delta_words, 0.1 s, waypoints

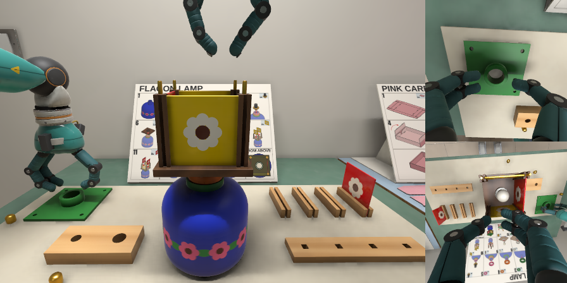R 15 -45 305, -6 100 0, -100 -6 1, 16, tips 0 -17 145, 12 16 147, -12 16 146. L -313 232 400, 0 100 0, 100 0 0, 48, tips 0 34 130, 12 -32 131, -12 -32 131. Base. Head 0 17. Camera 282, 0 30 96, 100 0 0

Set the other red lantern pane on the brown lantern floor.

R right 103 down 37 away 35 tipaway 0 close 1t500500500i500500500m500500500 L near 1 tipaway 0 open 1t500500500i500500500m500500500 B500500500 E498500
